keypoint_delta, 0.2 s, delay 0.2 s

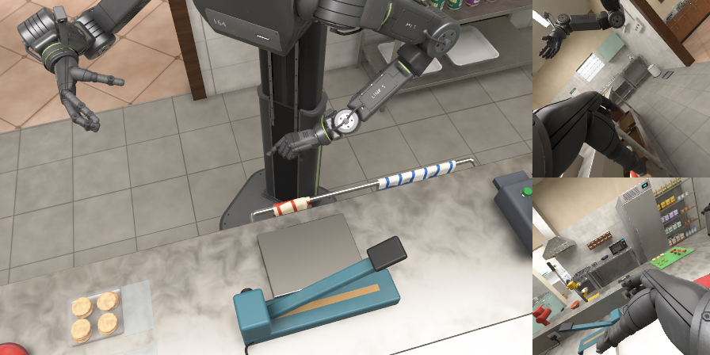R -320 576 579, 90 35 -26, -29 3 -96, 81, tips 13 -10 103, 18 89 104, 3 90 105, -11 90 102, -24 88 86. L 8 994 759, -44 89 -12, 88 45 12, 60, tips 13 11 103, 13 -88 104, 6 -37 62, -8 -34 55, -18 -33 50. Camera 1918, -4 82 57, 100 5 0

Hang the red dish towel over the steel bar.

done
